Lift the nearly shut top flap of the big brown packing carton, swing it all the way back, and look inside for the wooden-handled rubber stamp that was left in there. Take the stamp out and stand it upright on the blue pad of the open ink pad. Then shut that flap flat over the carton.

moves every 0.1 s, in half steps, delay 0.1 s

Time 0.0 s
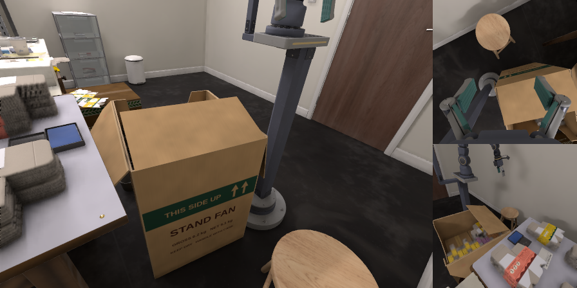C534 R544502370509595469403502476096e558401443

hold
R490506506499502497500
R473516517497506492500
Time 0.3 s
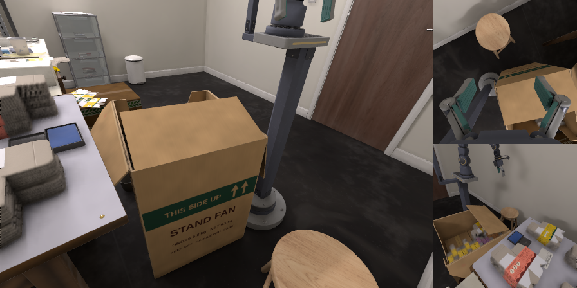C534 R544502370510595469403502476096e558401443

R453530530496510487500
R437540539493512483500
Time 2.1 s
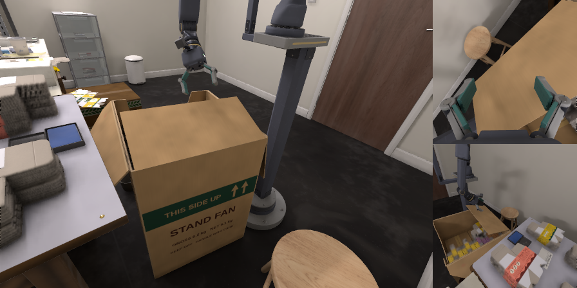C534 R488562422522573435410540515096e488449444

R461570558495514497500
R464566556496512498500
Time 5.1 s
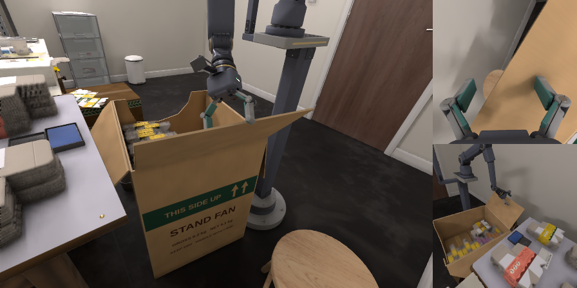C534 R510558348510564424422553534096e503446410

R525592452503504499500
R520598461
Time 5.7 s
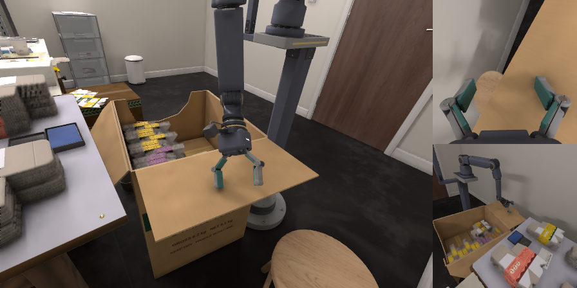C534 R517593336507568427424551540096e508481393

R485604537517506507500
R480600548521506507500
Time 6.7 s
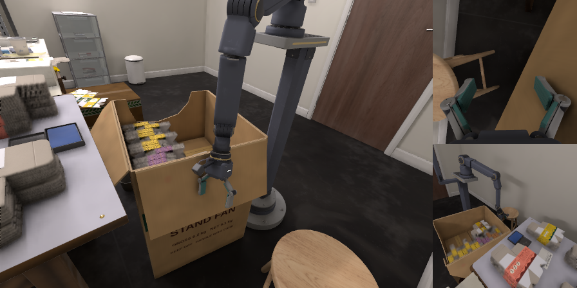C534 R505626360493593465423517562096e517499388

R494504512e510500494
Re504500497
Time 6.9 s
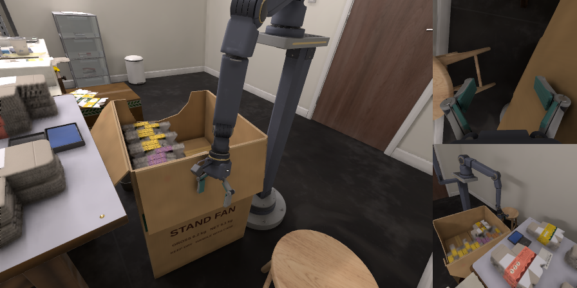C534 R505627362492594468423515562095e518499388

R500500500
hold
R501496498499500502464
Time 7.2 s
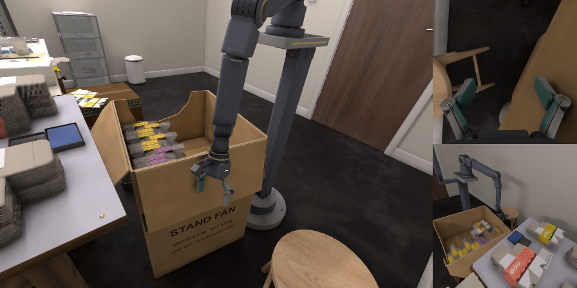C534 R504627362492594468423515562096e518500387

R503480495493498501500
R505458491484492501500
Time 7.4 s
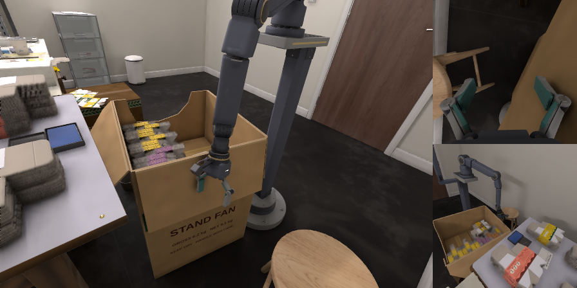C534 R505627362492594468423514562096e519499387

R505434494477488501500e488448498
R508416502473486504500e484438501
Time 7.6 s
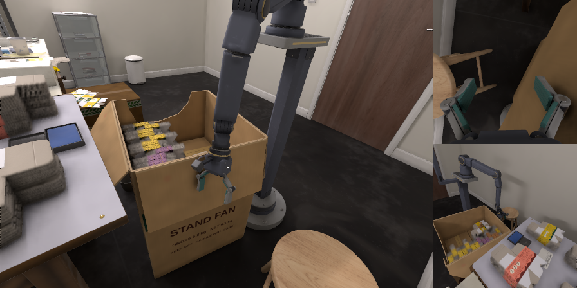C534 R505622361492592462421518559094e518496386

R508406515469484507500
R509402530470484509500
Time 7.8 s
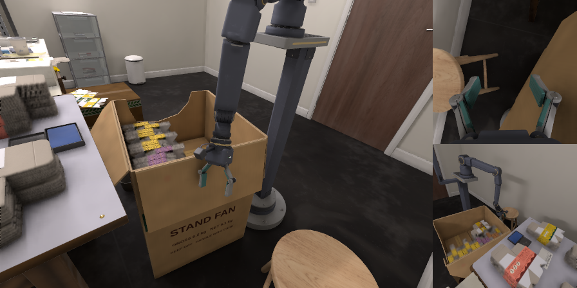C534 R506613361493588453418522553079e517489386

R508408549474486511500
R504420565477486513500
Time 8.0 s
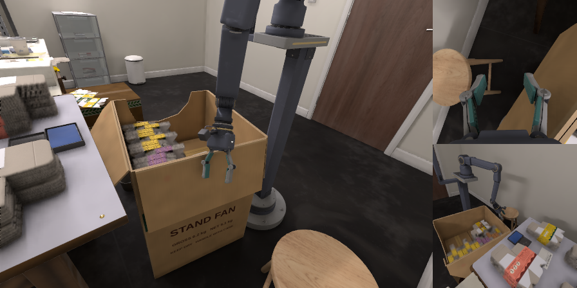C534 R507600366493580441413524544060e514479387

R502442582482488513500
R500464595486490513500
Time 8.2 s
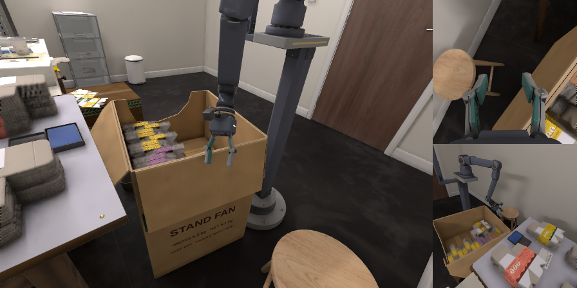C534 R507593371492577436411523539060e513478388

R500494604493490514500e468546526
R502518605498490512500e472570528
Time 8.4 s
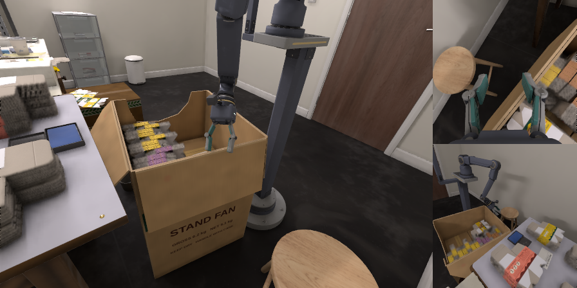C534 R508589382491573432408521535060e509479392

R503538603502492510500e474582534
R503550598505492512500
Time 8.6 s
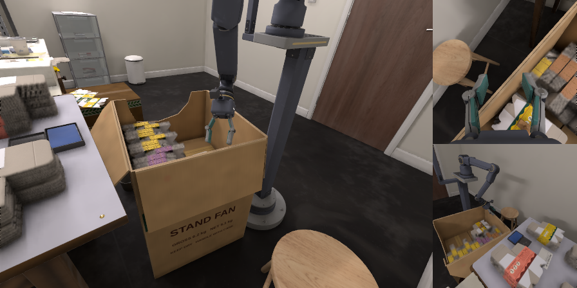C534 R508590393490572431406516531060e506486394

R508558594508492511500
R510564589512494508500e480578551
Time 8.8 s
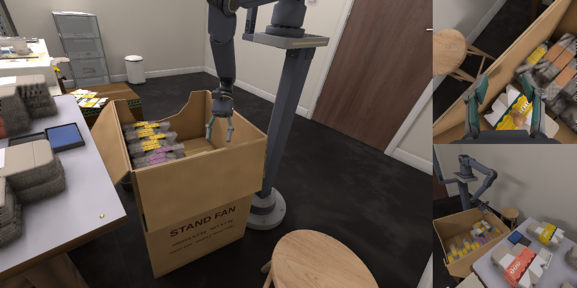C534 R508597407488573432404510528060e503501401

R512568585514494507500e469562569
R514568582516494508500e460550585
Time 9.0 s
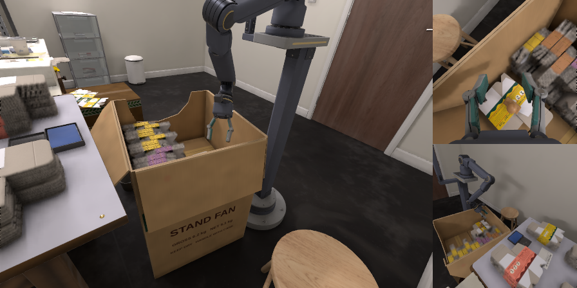C534 R509603414488574434404508526060e501505404

R516564574516496508500e467540582
R516556565515496506500e476532573
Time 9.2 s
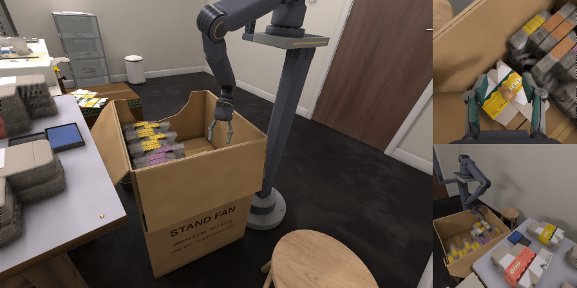C534 R511611423487577438403503524060e497511414

R513544549514496503500e483522559
R508532536510498503500e489514544
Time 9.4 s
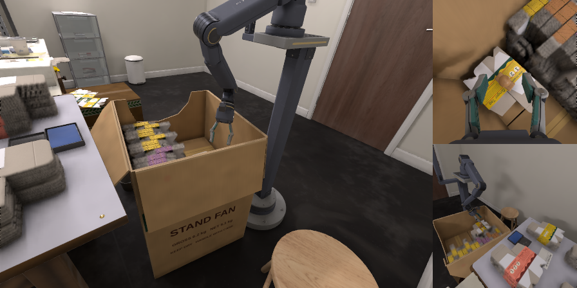C534 R513618432486581443403499522060e494516425

R503516520506500501500e495506522
Re497500505
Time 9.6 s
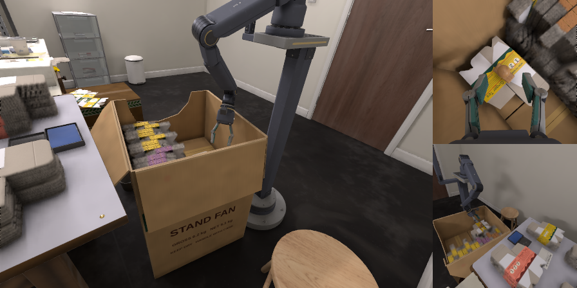C534 R513621435485582445402497522060e493517428

R500500500
hold
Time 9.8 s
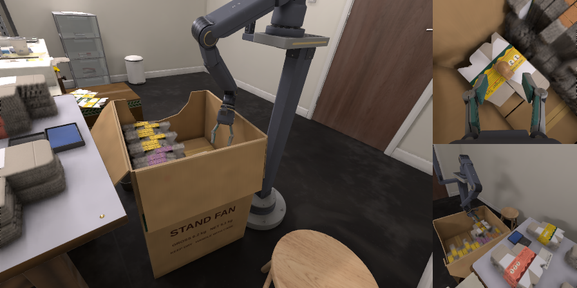C534 R513621435485583446402497522060e493517428

R501504498
R498520487e499504511
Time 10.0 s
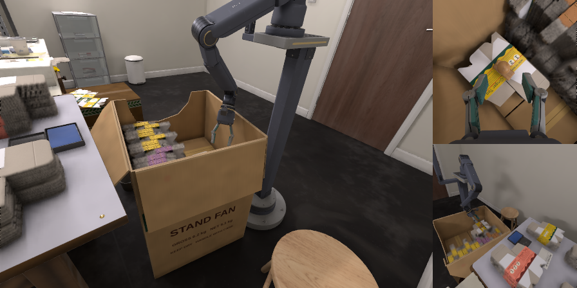C534 R514622435485583446402497522060e493517428

R496536478e497510523
R495542475e499514529
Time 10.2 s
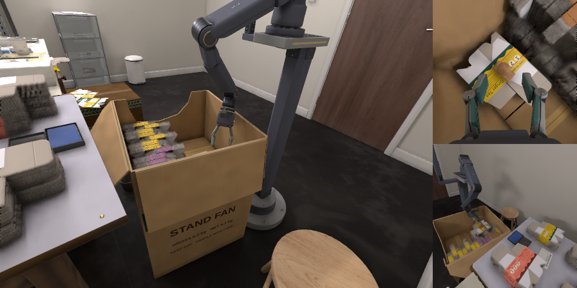C534 R513626433485583446402497522060e493518431

R495542475501500503500e500516527
R496538478e505518516
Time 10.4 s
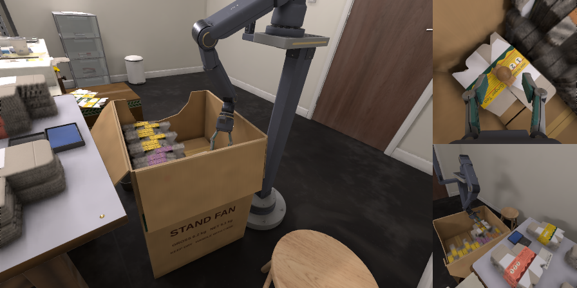C534 R513631430485583446402496522060e493520434

R498530481
R501516489
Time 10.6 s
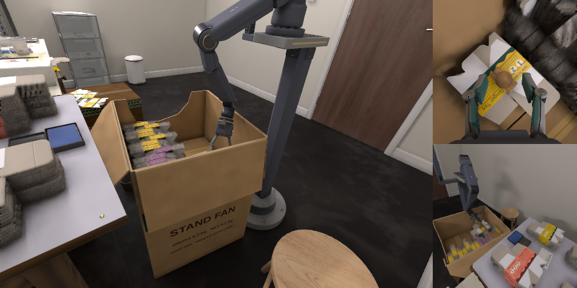C534 R512634428484583446403496522060e494522434

hold
hold
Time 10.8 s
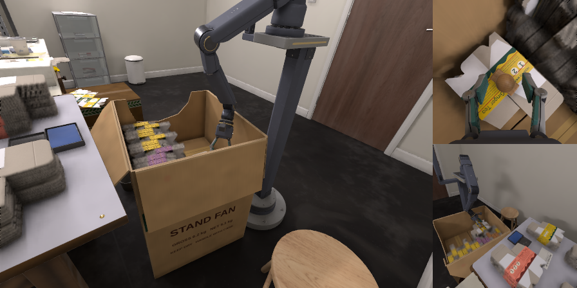C534 R512635427484583446403496522060e494522434

R497500501500500500460
R497500501500500500460
R500500500500500500460
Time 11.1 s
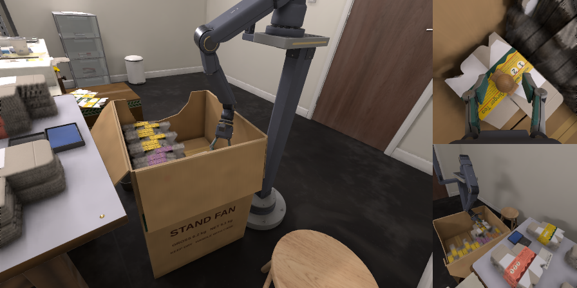C534 R512635427484583446403496522060e494522434

hold
hold
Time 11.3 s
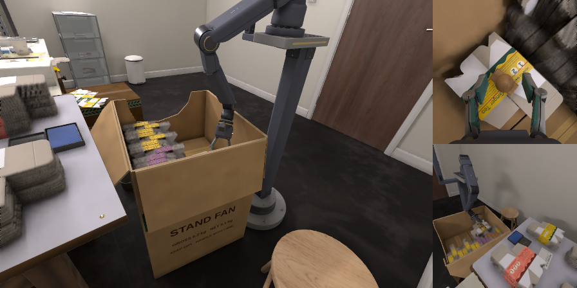C534 R512635427484583446403496522056e494522434

R500500500500500500460
R500500500500500500460
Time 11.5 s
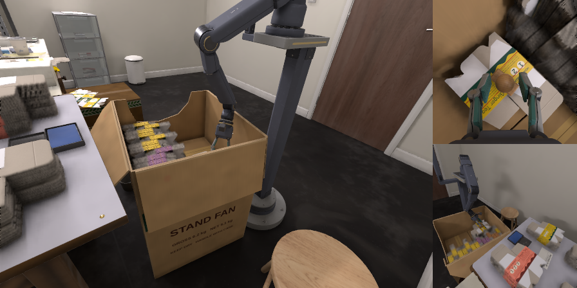C534 R512635427484583446403496522040e494522434

R500500500500500500460
hold
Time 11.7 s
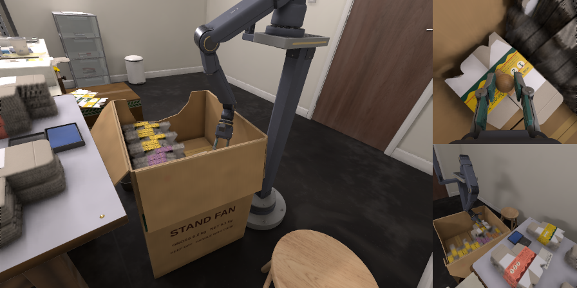C534 R512635427484583446403496522030e494522434

hold
R500496500
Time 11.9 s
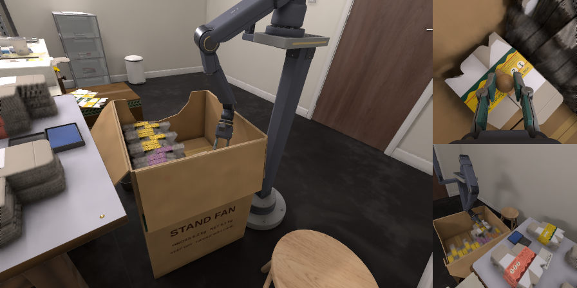C534 R512635427484583446403496522029e494522434

R500478500498500499500
R498456499
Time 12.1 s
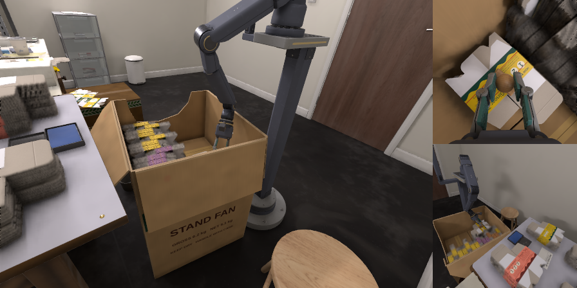C534 R512634427484583446403496522029e494522434

R491438495496500500500
R481428488493500501500
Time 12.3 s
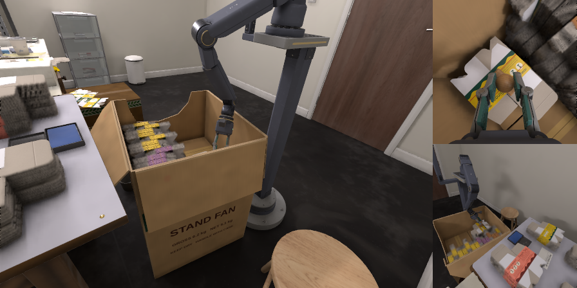C534 R512628427485583446403496522029e492518434

R465422477493500501500
R449418469491500500500
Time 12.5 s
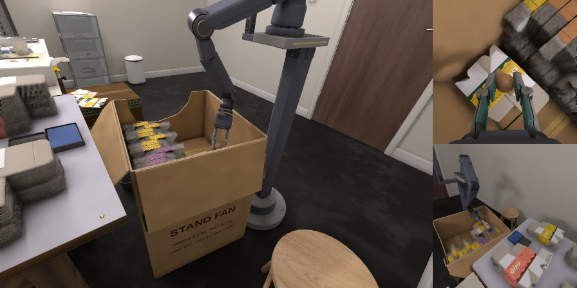C534 R508617425484581443403497522029e488507432

R439420462491500500500e482412482
R434426459492502503500e488414480
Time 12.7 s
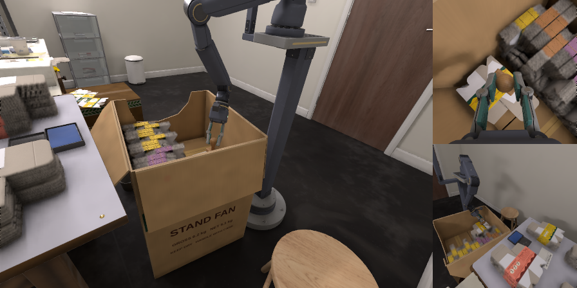C534 R503611422484579441403497523029e486502432

R430428457492502503500e492414485
R427430458493500501500
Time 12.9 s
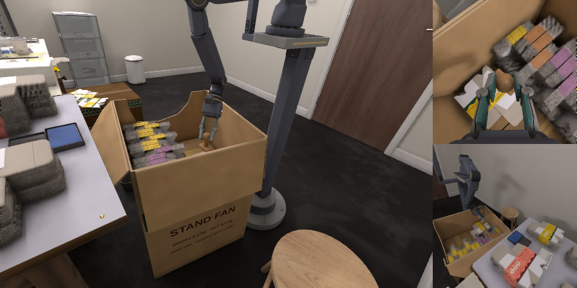C534 R496602417483578439403497523029e485493429

R429432459496500500500
R427434458496502500500
